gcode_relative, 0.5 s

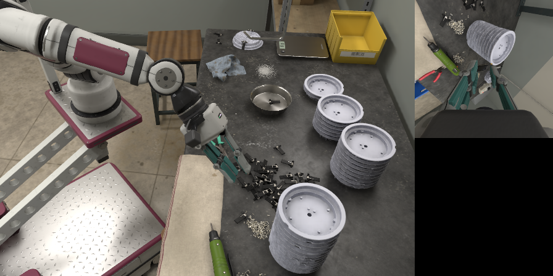R 383 -629 263, 20 -68 -71, 58 -50 65, 26. Camera 27 -955 855, 45 53 -72, 77 -64 0

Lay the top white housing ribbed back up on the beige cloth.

G91 G1 X45.4 Y-50.0 Z-22.0 A14.0 B-5.4 C-14.0 S25.7
